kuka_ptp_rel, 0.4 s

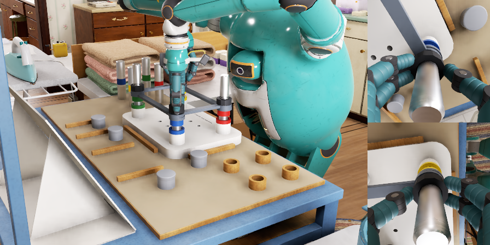R joints 107 63 -63 138 105 -92 -76, 309 -117 143, -1 0 -100, -100 7 1, 33, tips 0 -25 145, 12 25 146, -12 25 146. L joints 131 62 -99 109 -68 75 126, 458 123 146, 0 0 -100, 52 85 0, 33, tips 0 26 145, 12 -25 146, -12 -25 146. Torso joints 427. Base. Camera 1012 1100 516, -47 -81 -35, -86 51 0

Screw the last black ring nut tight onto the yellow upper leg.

R: PTP_REL {A1 3.00, A2 1.90, A3 -3.81, A4 0.58, A5 0.55, A6 3.33, A7 49.21}
R: GRIP(17.8)
L: PTP_REL {A1 -3.78, A2 0.24, A3 4.81, A4 -0.04, A5 -2.03, A6 2.83, A7 -34.39}
L: GRIP(17.8)
L: SET_thumb({thumb_x 0.0, thumb_y -1.4, thumb_z -0.6})
L: SET_index({index_x 0.0, index_y 2.2, index_z -0.5})
L: SET_middle({middle_x 0.0, middle_y 1.1, middle_z -0.5})
